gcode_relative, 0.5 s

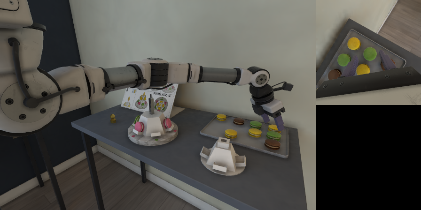R 816 -501 926, 25 -42 -87, -87 -49 -2, 62. Base. Camera 104 -311 1225, 87 38 -32, 39 -92 -5

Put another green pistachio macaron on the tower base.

G91 G1 X1.9 Y-4.2 Z-12.8 A0.0 B-0.2 C-0.2 S61.7
